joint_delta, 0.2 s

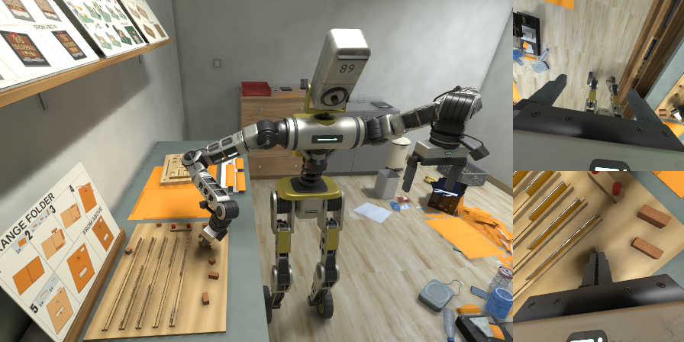R joints -11 69 -10 118 -133 108 149, 251 -465 879, -26 -43 -86, -85 52 0, 3. L joints 130 30 -110 81 -56 97 -133, 464 155 1226, 0 0 -100, 0 -100 0, 110. Torso joints 466. Base. Camera 1037 -364 1603, -87 10 -48, 10 99 2

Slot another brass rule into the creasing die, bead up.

R495502504502504497500497 B500500500
